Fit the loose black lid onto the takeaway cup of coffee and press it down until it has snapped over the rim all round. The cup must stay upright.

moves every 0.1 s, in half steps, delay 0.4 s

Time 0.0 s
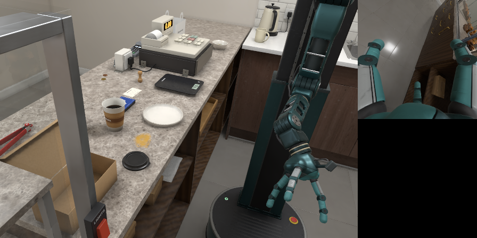C532 R592648384466553422406484530148t500416653i573542653m427542653e629604490

hold
R492494503499504498500t500506500i495497500m505497500
R483486506496508493500t500512500i490494500m510494500
R467474509492514488500t500511500i490494500m510494500
R453460511489522485500t500509500i491495500m509495500
R442452515485526482500t500506500i491495500m509495500
R437450519485528480500t500505500i491495500m509495500
R433454520484528478500t500505500i497498500m503498500
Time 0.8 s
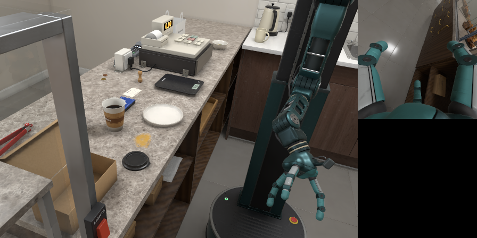C532 R591646384465553423406486532138t500423653i567539653m433539653e629604490

R430456519484530478500t500507500i497498500m503498500
R429460519485530480500t500499500i495497500m505497500
R427464522485530480500t500511500i479488498m521488498
R423468523484530478500t500501500i499499500m501499500
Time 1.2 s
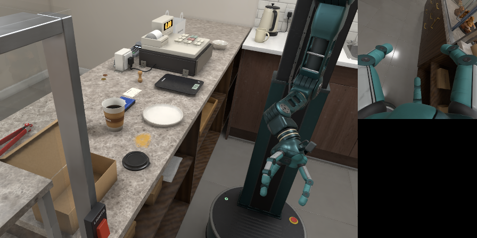C532 R579637387459551424413502549113t500433653i555532653m445532653e630604490

R423474523484528478500t500502500i501501500m499501500
R422480524487528479500t500499499i509505500m491505500
R420484525487530479500
R418488527485530480500
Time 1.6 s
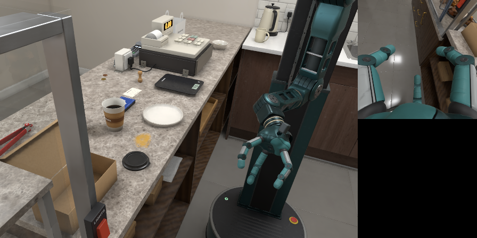C532 R562628393450550429429524566088t500441653i543525652m457525652e629604488

R418492527485530480500
R418494527485530480500
R418494527485528480500
R417496530487528479500
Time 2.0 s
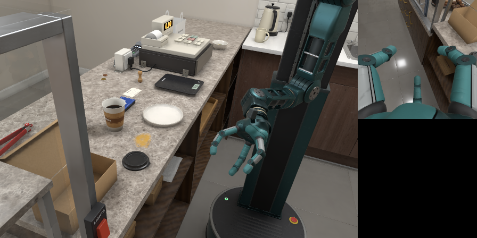C532 R545624398444551434449542575100t500441652i550529652m450529652e625604485

R417494530486530477500
R417496530486530477500
R417496530485528480500
R415496530485530480500
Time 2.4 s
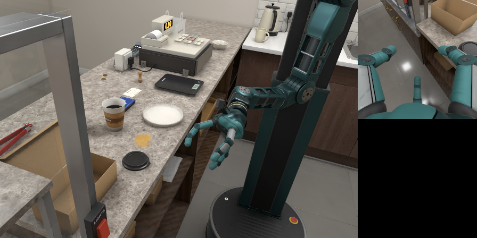C532 R527622404439553440473557578101t500441652i551529652m449529652e618604481

R416496532487530479500
R418496531487530479500
R418498533485530480500
R418502531484528478500
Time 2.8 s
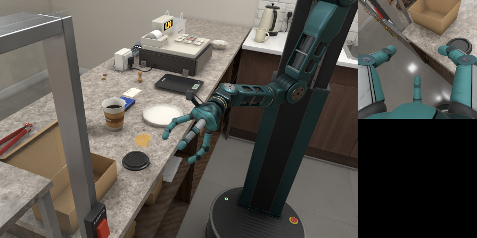C532 R509622411437557448499567574101t500441652i551529652m449529652e609602478

R418510533486528477500
R420520533487530479500
R428534530487530479500
R443544525487526481500
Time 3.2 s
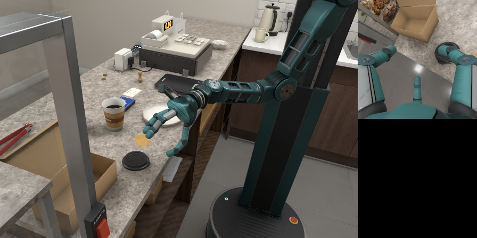C532 R492621418436562455525573563101t500441652i551529652m449529652e598599476

R461548517488522483500
R480544509492518488500
R491536505495514491500
R499522503496510495500
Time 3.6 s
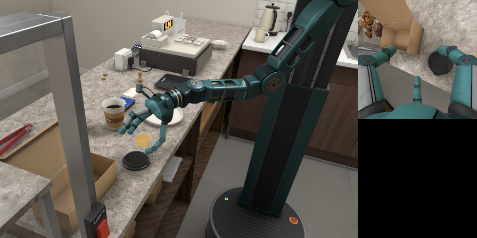C532 R475627425438568461549573548101t500441652i551529652m449529652e585593474

R500510500
R500502500
hold
hold
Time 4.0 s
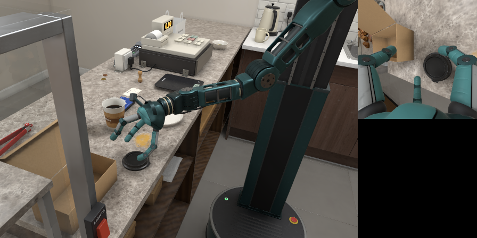C532 R471635427439570464560571537101t500441652i551529652m449529652e578589472

R502502499
R508516499
R512532498
R510540499501498497500
R506536498t500504500i497499500m503499500
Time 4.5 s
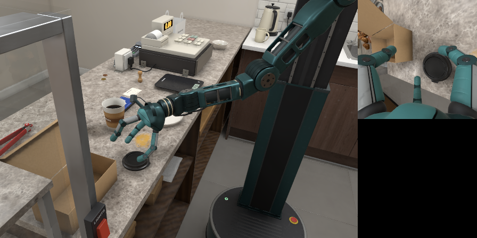C532 R471636427439571464561571536101t500441652i551529652m449529652e578589471

R503526501500500500500t500506500i496497500m504497500
R501516502
Rt500504500i496497500m504497500
Rt500504500i496497500m505497500
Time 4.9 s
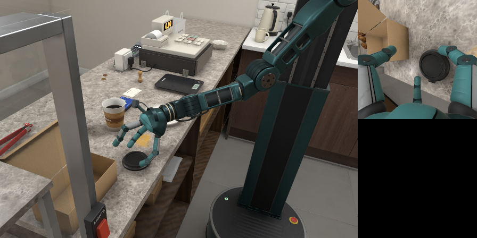C532 R473642427439571464561570536101t500441652i551529652m449529652e578588471

Rt500500501i499499500m501499500
Rt500503500i495497500m505497500
Rt500504500i494496500m507496500
hold
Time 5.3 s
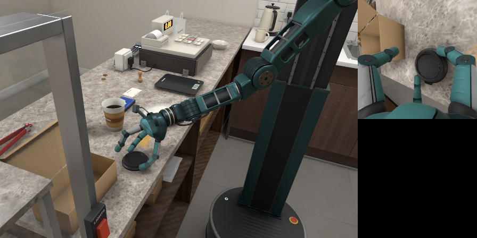C532 R473645427439571464561570536091t500447652i547527652m453527652e576587470

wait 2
R499500498
R499496498t500498500i497498500m504498500
R500484500i496498500
R498468501i495497500m505497500
R496452508500502500500
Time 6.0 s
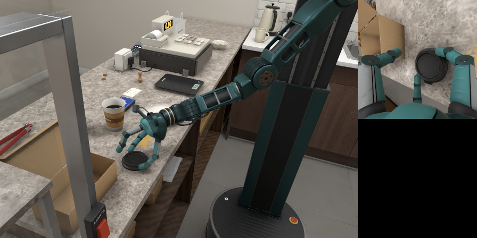C532 R473645427439571464561570536085t500453652i546526653m454526653e576587470

R494444513500504500500i494497499m506497499
R490440516i494496499m506496499
R486438521500506500500i493496499m507496499
R481434532500508500500m508496499
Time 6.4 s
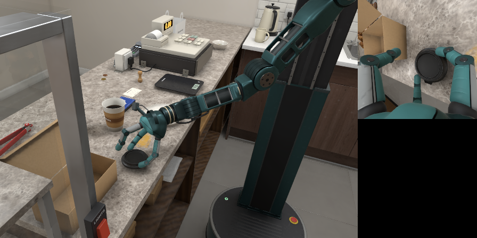C532 R473642427440571464561570536087t500451652i546526653m454526653e578588471

R477432539500510500500i492495499m508495499
R468432555500512500500m509495499
R459434568500514500500i491495499
R454448578500514500500i490494499m510494499
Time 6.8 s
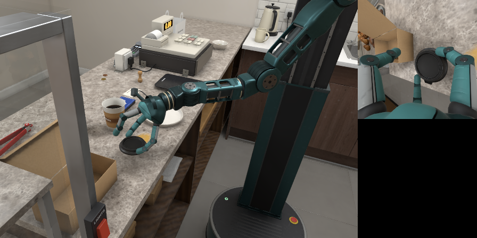C532 R472631429439571466562570535087t500451652i546526652m454526653e581590473

R454466576500512500500
R460484564500508500500i489494499m511494499
R473494545500506500500i488493499m512493499
R489498523
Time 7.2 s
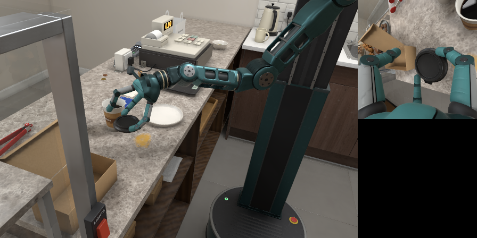C532 R466617439436571471564570530087t500451652i546526652m454526653e578589476

Ri487493499m513493498
Rm513492498
R499500498i486492499m514492498
Ri486492498
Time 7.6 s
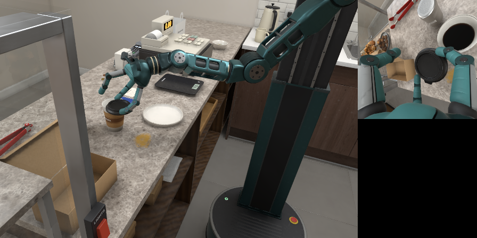C532 R456611455434571476567570525087t500451652i546526652m454526653e572585480

Ri485491498m515491498
hold
Ri484491497m516491497
R499500504
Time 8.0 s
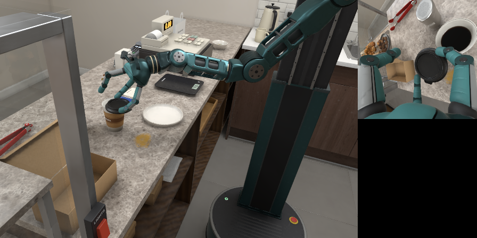C532 R456610456434571476567570524086t500451652i546526653m455526653e572585480

R493500517i483490497m517490497
R484502535
R477504556i482490497m518490497
R469508571i481489497m519489497
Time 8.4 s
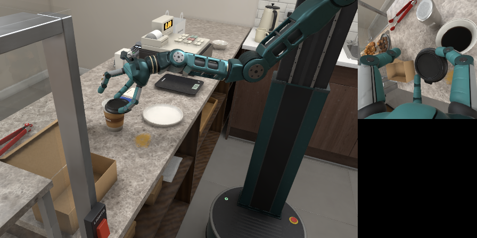C532 R456611456434571476567570524086t500451652i546526653m454526653e572585480

R469510571i481489496
R475514559m520489496
R486518534i480488496m520488496
R495522510500500500500m521488496
